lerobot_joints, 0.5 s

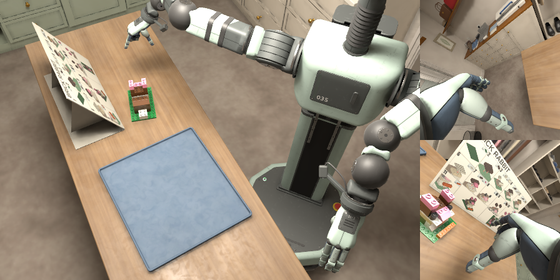R joints 141 79 -125 62 -81 24 -2, 0 -752 185, 1 -1 -100, 59 -81 2, 61, tips 13 -11 103, 13 89 104, 5 36 62, -8 34 55. L joints 152 4 31 94 32 -22 -3, 571 91 390, 0 0 -100, -100 0 0, 81, tips 13 10 103, 18 -89 104, 3 -89 105, -11 -90 102. Torso joints 794. Base. Camera 996 -12 1280, -53 -23 -82, -41 91 0
{"right_j1.pos": 141.3, "right_j2.pos": 79.4, "right_j3.pos": -125.2, "right_j4.pos": 62.1, "right_j5.pos": -81.1, "right_j6.pos": 23.5, "right_j7.pos": -1.7, "right_grip.pos": 75, "right_thumb_x.pos": 13.1, "right_thumb_y.pos": -10.6, "right_thumb_z.pos": 103.3, "right_index_x.pos": 13.3, "right_index_y.pos": 88.9, "right_index_z.pos": 103.9, "right_middle_x.pos": 5.2, "right_middle_y.pos": 36.3, "right_middle_z.pos": 62.1, "right_ring_x.pos": -8.3, "right_ring_y.pos": 33.5, "right_ring_z.pos": 55.1, "left_j1.pos": 151.6, "left_j2.pos": 4.3, "left_j3.pos": 31.3, "left_j4.pos": 93.5, "left_j5.pos": 32.4, "left_j6.pos": -21.7, "left_j7.pos": -2.5, "left_grip.pos": 100, "left_thumb_x.pos": 12.6, "left_thumb_y.pos": 10.3, "left_thumb_z.pos": 103.3, "left_index_x.pos": 17.8, "left_index_y.pos": -89.0, "left_index_z.pos": 104.3, "left_middle_x.pos": 3.4, "left_middle_y.pos": -89.5, "left_middle_z.pos": 105.3, "left_ring_x.pos": -10.6, "left_ring_y.pos": -90.1, "left_ring_z.pos": 102.1, "t1.pos": 794.2, "forward.pos": 0.0, "left.pos": 0.0, "turn_left.pos": 0.0}

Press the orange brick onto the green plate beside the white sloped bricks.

{"right_j1.pos": 141.2, "right_j2.pos": 79.6, "right_j3.pos": -125.8, "right_j4.pos": 62.1, "right_j5.pos": -81.6, "right_j6.pos": 24.1, "right_j7.pos": -1.8, "right_grip.pos": 76, "right_thumb_x.pos": 13.2, "right_thumb_y.pos": -10.6, "right_thumb_z.pos": 103.4, "right_index_x.pos": 13.3, "right_index_y.pos": 88.9, "right_index_z.pos": 104.1, "right_middle_x.pos": 5.2, "right_middle_y.pos": 37.0, "right_middle_z.pos": 62.0, "right_ring_x.pos": -8.3, "right_ring_y.pos": 33.5, "right_ring_z.pos": 54.7, "left_j1.pos": 151.6, "left_j2.pos": 4.3, "left_j3.pos": 31.3, "left_j4.pos": 93.6, "left_j5.pos": 32.4, "left_j6.pos": -21.6, "left_j7.pos": -2.5, "left_grip.pos": 100, "left_thumb_x.pos": 12.6, "left_thumb_y.pos": 10.3, "left_thumb_z.pos": 103.3, "left_index_x.pos": 17.8, "left_index_y.pos": -89.0, "left_index_z.pos": 104.3, "left_middle_x.pos": 3.4, "left_middle_y.pos": -89.5, "left_middle_z.pos": 105.3, "left_ring_x.pos": -10.6, "left_ring_y.pos": -90.1, "left_ring_z.pos": 102.1, "t1.pos": 794.3, "forward.pos": 0.0, "left.pos": -0.1, "turn_left.pos": 0.0}
